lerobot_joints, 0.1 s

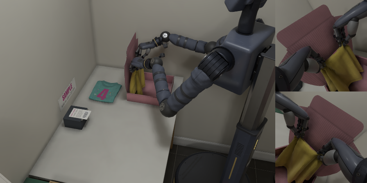R joints 44 9 -29 60 68 -49 -44, 692 -12 217, 20 38 -90, 58 70 42, 0, tips 14 39 124, 22 52 126, 3 55 126, -13 47 122, -28 49 109. L joints 26 17 -38 98 -12 -61 52, 634 99 217, 42 -6 -90, -90 -8 -42, 0, tips 19 -41 124, 23 -54 127, 7 -50 125, -13 -47 122, -28 -49 109. Torso joints 812. Base. Camera -366 1229 1264, 51 -58 -63, -75 -66 0
{"right_j1.pos": 44.0, "right_j2.pos": 8.6, "right_j3.pos": -28.8, "right_j4.pos": 59.7, "right_j5.pos": 68.2, "right_j6.pos": -48.8, "right_j7.pos": -44.0, "right_grip.pos": 0, "right_thumb_x.pos": 13.7, "right_thumb_y.pos": 38.9, "right_thumb_z.pos": 124.0, "right_index_x.pos": 22.3, "right_index_y.pos": 52.3, "right_index_z.pos": 126.3, "right_middle_x.pos": 2.6, "right_middle_y.pos": 55.1, "right_middle_z.pos": 126.5, "right_ring_x.pos": -12.9, "right_ring_y.pos": 47.4, "right_ring_z.pos": 121.7, "right_little_x.pos": -28.0, "right_little_y.pos": 48.5, "right_little_z.pos": 109.4, "left_j1.pos": 25.6, "left_j2.pos": 16.5, "left_j3.pos": -38.0, "left_j4.pos": 98.2, "left_j5.pos": -12.2, "left_j6.pos": -60.5, "left_j7.pos": 51.6, "left_grip.pos": 0, "left_thumb_x.pos": 18.7, "left_thumb_y.pos": -41.1, "left_thumb_z.pos": 123.8, "left_index_x.pos": 22.5, "left_index_y.pos": -54.3, "left_index_z.pos": 126.8, "left_middle_x.pos": 6.5, "left_middle_y.pos": -50.0, "left_middle_z.pos": 125.0, "left_ring_x.pos": -12.8, "left_ring_y.pos": -46.9, "left_ring_z.pos": 122.0, "left_little_x.pos": -27.9, "left_little_y.pos": -49.2, "left_little_z.pos": 109.1, "t1.pos": 811.5, "forward.pos": 0.0, "left.pos": 0.0, "turn_left.pos": 0.0}

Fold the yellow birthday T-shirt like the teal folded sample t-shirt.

{"right_j1.pos": 42.7, "right_j2.pos": 9.2, "right_j3.pos": -28.5, "right_j4.pos": 61.3, "right_j5.pos": 68.4, "right_j6.pos": -48.5, "right_j7.pos": -44.1, "right_grip.pos": 0, "right_thumb_x.pos": 21.2, "right_thumb_y.pos": 79.2, "right_thumb_z.pos": 101.1, "right_index_x.pos": 18.2, "right_index_y.pos": 26.7, "right_index_z.pos": 113.1, "right_middle_x.pos": 5.0, "right_middle_y.pos": 41.6, "right_middle_z.pos": 118.5, "right_ring_x.pos": -12.8, "right_ring_y.pos": 47.0, "right_ring_z.pos": 121.5, "right_little_x.pos": -27.9, "right_little_y.pos": 48.5, "right_little_z.pos": 109.4, "left_j1.pos": 24.9, "left_j2.pos": 16.3, "left_j3.pos": -38.4, "left_j4.pos": 98.8, "left_j5.pos": -13.6, "left_j6.pos": -60.6, "left_j7.pos": 52.0, "left_grip.pos": 0, "left_thumb_x.pos": 21.4, "left_thumb_y.pos": -78.7, "left_thumb_z.pos": 101.1, "left_index_x.pos": 18.0, "left_index_y.pos": -26.3, "left_index_z.pos": 113.2, "left_middle_x.pos": 4.7, "left_middle_y.pos": -40.0, "left_middle_z.pos": 119.2, "left_ring_x.pos": -12.8, "left_ring_y.pos": -46.8, "left_ring_z.pos": 121.9, "left_little_x.pos": -27.8, "left_little_y.pos": -49.2, "left_little_z.pos": 109.1, "t1.pos": 811.5, "forward.pos": 0.0, "left.pos": 0.0, "turn_left.pos": 0.0}
